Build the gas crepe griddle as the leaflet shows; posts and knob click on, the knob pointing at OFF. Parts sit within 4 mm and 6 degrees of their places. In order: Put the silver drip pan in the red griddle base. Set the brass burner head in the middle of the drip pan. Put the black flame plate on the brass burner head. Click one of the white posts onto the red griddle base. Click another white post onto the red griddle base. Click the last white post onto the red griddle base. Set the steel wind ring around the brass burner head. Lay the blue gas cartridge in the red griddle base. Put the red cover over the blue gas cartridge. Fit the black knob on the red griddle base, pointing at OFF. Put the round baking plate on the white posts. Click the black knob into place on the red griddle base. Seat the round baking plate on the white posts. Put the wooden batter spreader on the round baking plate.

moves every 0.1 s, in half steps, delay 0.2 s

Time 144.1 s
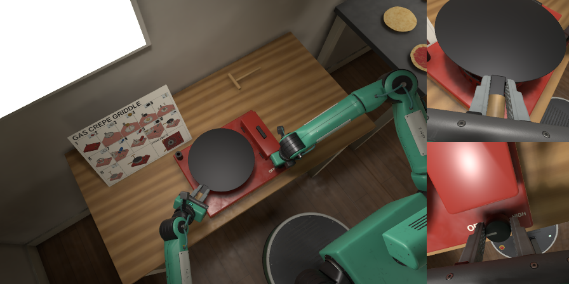C570 R559806339498600500591502541035e640719376 L482782308539558571588498453022e480753178

R504518499
R502514499 L504490501
R502510499
R504518499
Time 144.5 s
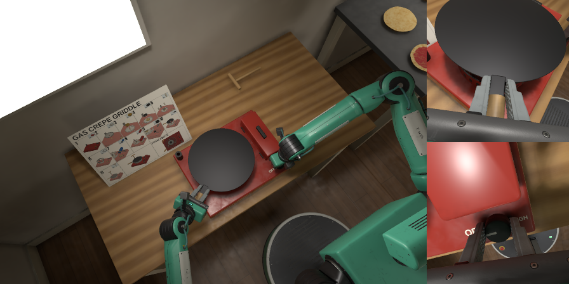C570 R559808339498600500591502541034e639720376 L482782308539558571588498453022e480752178

R504526499
R504530499
R502518499
R502506499
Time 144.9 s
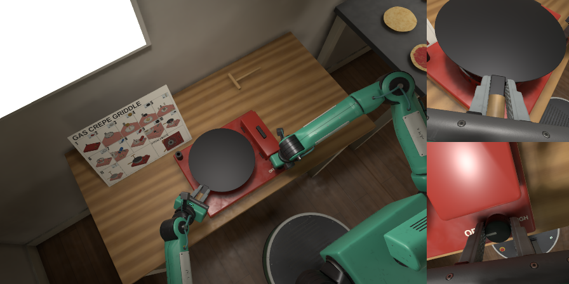C570 R559809338498600501591502541035e639721376 L482781308539558571588498453022e480752178

R502504499
hold
hold
hold
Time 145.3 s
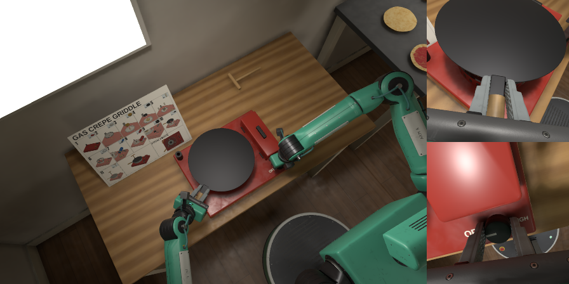C570 R559809338498600501591501541035e639721376 L482782308539558571588498453022e480753178

R502498499
R502496499
R502494499
hold
hold
